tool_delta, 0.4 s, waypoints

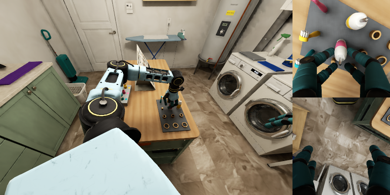R 475 308 122, 0 100 0, -52 0 86, 112, tips 19 -66 131, 19 66 131, -19 66 131, -19 -66 131. L 162 525 445, 0 100 0, 47 0 -88, 21, tips 19 18 132, 19 -20 132, -19 -16 131, -19 15 131. Base. Head 59 45. Camera 595, 0 71 70, 100 0 0

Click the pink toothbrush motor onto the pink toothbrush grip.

R500500500500500500500 L493491477500500501483t500480489i500532482m500526485r500473484 B500500500
